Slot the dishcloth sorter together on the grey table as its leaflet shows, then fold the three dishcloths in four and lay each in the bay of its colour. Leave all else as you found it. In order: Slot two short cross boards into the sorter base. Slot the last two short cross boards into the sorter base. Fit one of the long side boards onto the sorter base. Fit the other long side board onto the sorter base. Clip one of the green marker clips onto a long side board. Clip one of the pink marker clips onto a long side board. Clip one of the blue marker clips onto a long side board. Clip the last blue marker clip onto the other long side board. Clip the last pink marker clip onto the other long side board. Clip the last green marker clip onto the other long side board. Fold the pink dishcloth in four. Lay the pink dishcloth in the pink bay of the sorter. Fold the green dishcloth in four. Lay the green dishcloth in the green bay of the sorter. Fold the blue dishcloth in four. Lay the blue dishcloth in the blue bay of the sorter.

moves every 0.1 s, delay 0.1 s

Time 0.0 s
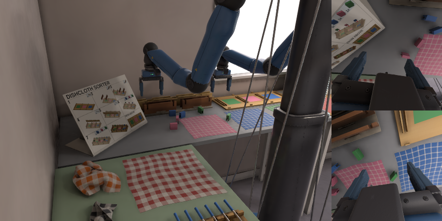C522 R582618626500600500598500522094e630565562 L480608576500600500598500522094e533574521

hold
B502498503
B508494509
B516488517
B523483525
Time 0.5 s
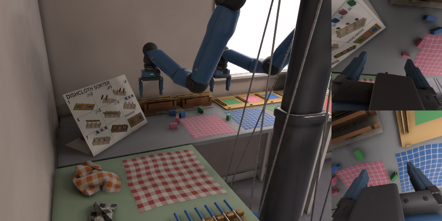C522 R580618628500600500597500524094e630565566 L479608575500600501597500525094e534574523

B527479530
B529478533
B529478532
B526480529
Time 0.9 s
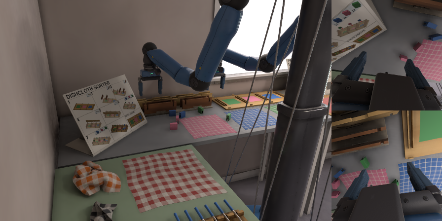C522 R573619641500600500594500534094e629565582 L479608578500600500594500535094e537574530

B520484524
B513490516
B506496507
hold
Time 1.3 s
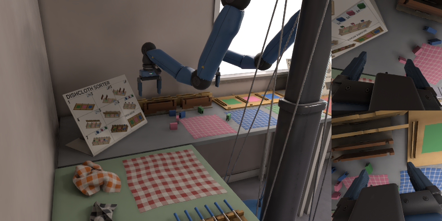C522 R570619645500600500592500538094e627565590 L478608579500600500592500538094e539574533

hold
hold
hold
hold
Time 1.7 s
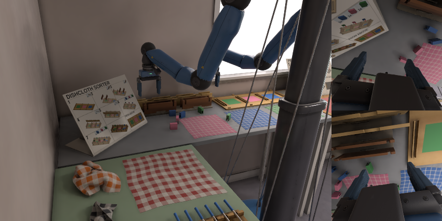C522 R569618644500600500592500538094e627565590 L477608577500600500592500538094e539574533

R505501502
R511500503 L500500500
R521500505
R531500507500501500500
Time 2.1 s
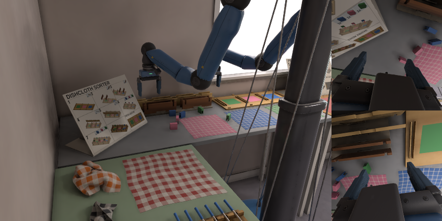C522 R574619646500600500592500538094e631567589 L477608578500600500592500538094e539574533

R539501510
R543502512500501500500
R545502513
R545502512500501500500
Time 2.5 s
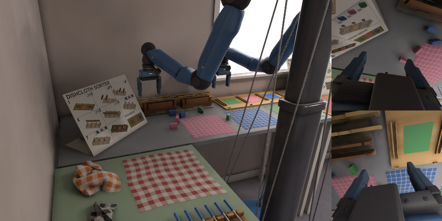C522 R593619650500600500593500537094e640571587 L478608578500600500592500538094e539574533

R545502512
R545501512500501499500
R545501512
R545501512500501499500
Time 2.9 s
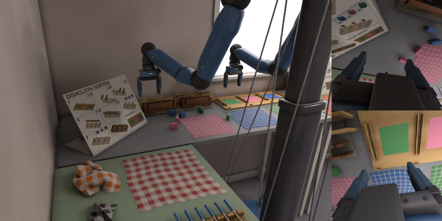C522 R613620656500600500593500536094e649574586 L477608578500600500592500538094e539574533

R545502512
R545502513500501500500
R545502512
R545501512501501499500
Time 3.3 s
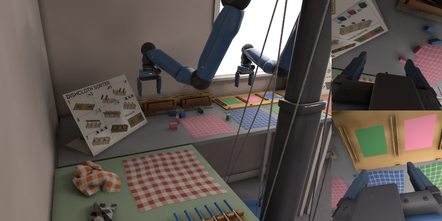C522 R635621661499600499594501534094e655575585 L477608578500600500592500538094e539574533

R545501512501501499500
R544501511500501500500
R537501510500501500500
R529501508
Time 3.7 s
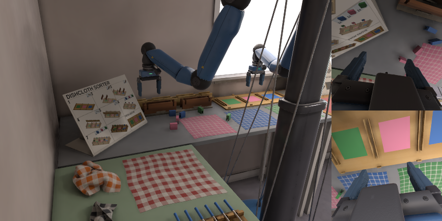C522 R651621665499600500594501533094e660574587 L477608578500600500592500538094e539574533

R519501505500501499500
R511500503
R505499502
hold
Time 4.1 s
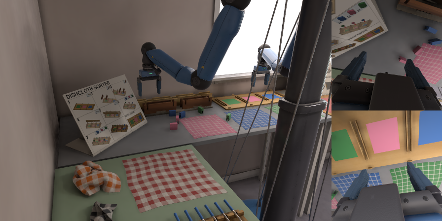C522 R657622667500600500595500532094e662574588 L477608578500600500592500538094e539574533

hold
hold
R500502500 L500502500
R500509500e500509500 L500508500e500509500
R500517499e500518500 L500517500e500518500
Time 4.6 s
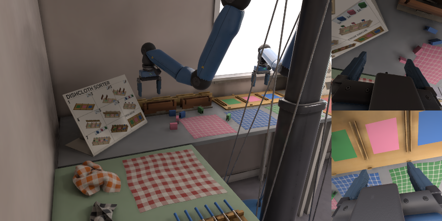C522 R657623667500600500595500532094e662575588 L477609578500600500592500538094e539576533

R500522499e500522499 L500522500e500522500
R500523501e500521500 L500523500e501521499
R500522500e500520500 L500522500e501521499
R500516500e500520500 L501516499e499520500
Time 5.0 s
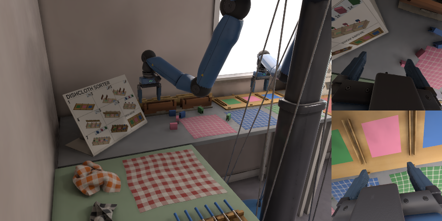C522 R657634667500600500595500532094e662585588 L477620578500600500592500538094e539585533

Re500512500 L500507499e499512501
L500501500
hold
hold
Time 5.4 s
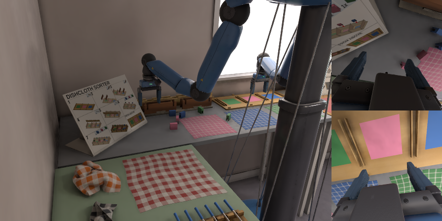C522 R657635667500600500595500532094e662588588 L477621578500600500592500538094e539588533

hold
R500503500
R500506500
R501510499
R501513499
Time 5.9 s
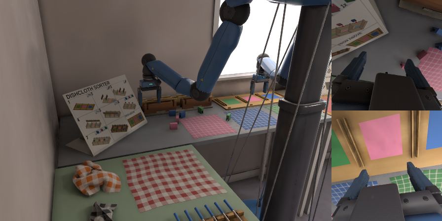C522 R657637667500600500595500532094e662588588 L478622578500600500592500538094e539588533

R501517500
R501519500
R501517500
R500513500
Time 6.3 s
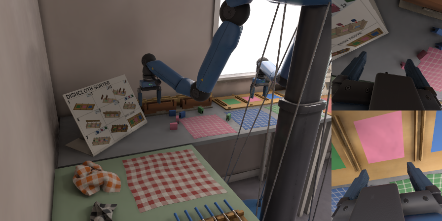C522 R657646667500600499595500532094e662588588 L478622578500600500592500538094e539588533

R500508500
R500505499
hold
hold
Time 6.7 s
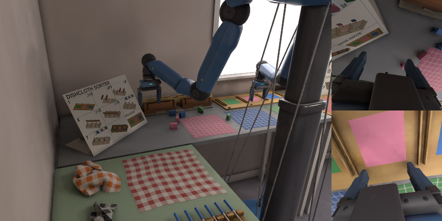C522 R657648667500600500595500532094e662588587 L478622578500600500592500538094e539588533

hold
R500500500
R500501501
hold
R500502500
R500503500
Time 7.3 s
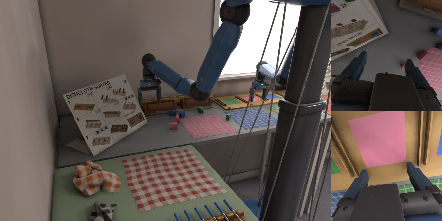C522 R657649667500600500595500532094e662588588 L478622578500600500592500538094e539588533

R500504500
R500504500
R500504500
R500503500
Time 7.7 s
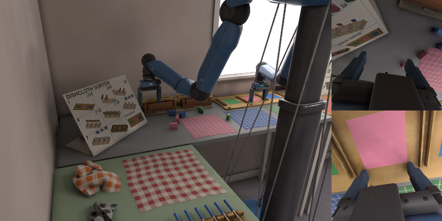C522 R657650667500600500595500532094e662588588 L478622578500600500592500538094e539588533

R500502500501500500500
R500503500
hold
hold
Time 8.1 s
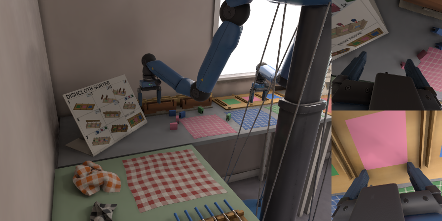C522 R657651667500600501595500532094e662588588 L478621578500600500592500538094e539588533

hold
R501504500
R501506500
hold
R500507500
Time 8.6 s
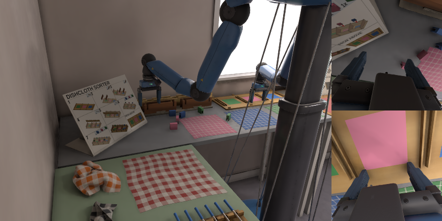C522 R657651667500600500595500532094e662588588 L477622577500600500592500538094e539588533

hold
R500508500
hold
R501507499
R501507498
R502508497
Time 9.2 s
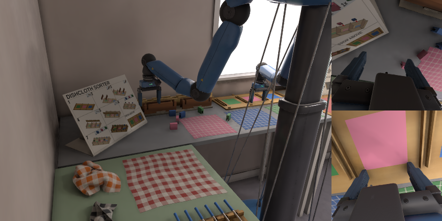C522 R657651667500600500595500532094e662588588 L477622577500600500592500538094e539588533

R502508495
R503508493
R503508492
R503508490
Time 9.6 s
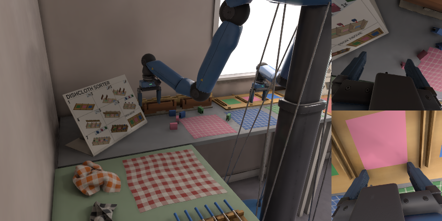C522 R658651667499600502595500532094e662589586 L477622578500600500592500538094e539588533

R504508490
R504509490
R504509489
R504510489
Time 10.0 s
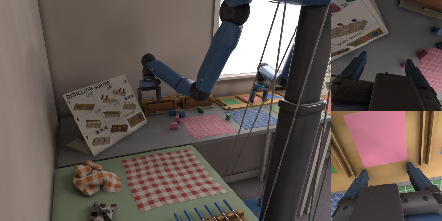C522 R658651665499600502595500532094e663589585 L477622578500600500592500538094e539588533

R504510490
R504510489
R504510489
R504509489
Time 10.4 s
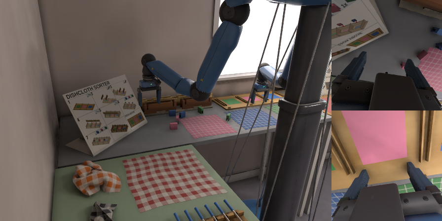C522 R659651663499600502595500532094e663590582 L477622578500600500592500538094e539588533

hold
R503509492
hold
hold
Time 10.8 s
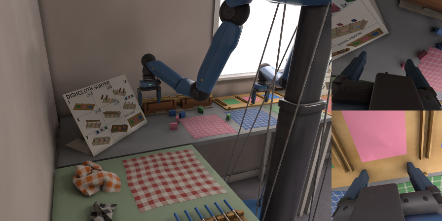C522 R659651662499600502595500532094e663590581 L477622578500600500592500538094e539588533

hold
R501504494 L501499502500501500500
R500498494498499499500 L502499503500503500497
R496485496498499499500 L504499505500505500500
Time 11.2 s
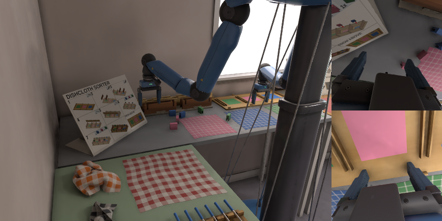C522 R659651661500600500595500533094e663590581 L478622578500600500593500536094e539588533

R491473499 L505500507500507500494
R481472496499496500500 L505501509500508500500
R471476492499492500500 L505501510500510500497
R463481490499490500500 L505500511500510500500
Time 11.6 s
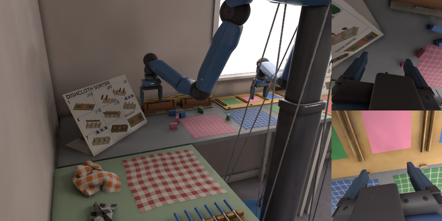C522 R651639659500600499592500538094e661590581 L480622582500600500597500524085e539588534

R460484489499490500500 L506500511500510500496
R459485488500489500500 L506500511500510500500
R460486488500488500496 L506500511500510500497
R462490488499487500500 L506500511500510500500
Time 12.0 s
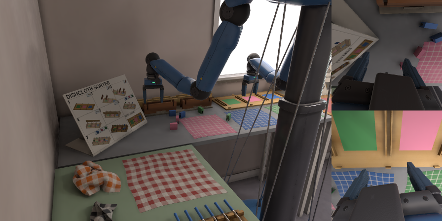C522 R634633654501600499584499553094e656590580 L483622587500600500600500509078e539588536

R463493490500486500491 L506501511500511500497
R464497490500486501500 L506501511500510500500
R464498491500485501495 L507500510501510500497
R465498491500484500500 L507500510501510500500
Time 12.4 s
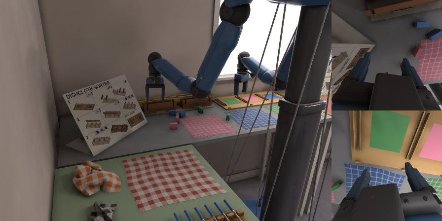C522 R615631650502600499568499573080e651589581 L486622592500600500600500492072e540587538

R465498490500484500494 L506501511500510500497
R465498489499485501500 L506500511500510500500
R465498490500485501495 L506500511500510500497
R465498491500484500500 L506500511500510500500
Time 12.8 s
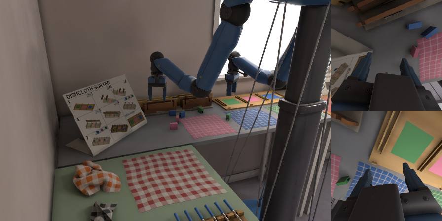C522 R602630646501600500552500585069e645588582 L488622597500600500598500478066e540587540

R465498491500484500495 L506500511500511500496
R465498490500485501500 L506500511500511500500
R466498490500485501497 L506500510500510500500
R471498492500487500500 L505500508500508500500
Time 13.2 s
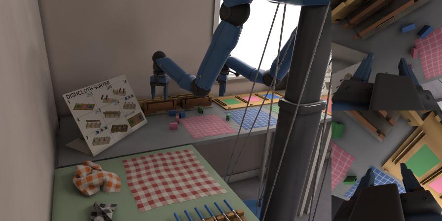C522 R586629642502600500530500595061e638585584 L491622602500600500593500463062e540586543

R478498494500490500500 L504501507500506500500
R486499495500493500500 L503500505500504500500
R491499497500496501500 L502499503500503500497
R496500499 L501499501500501500497
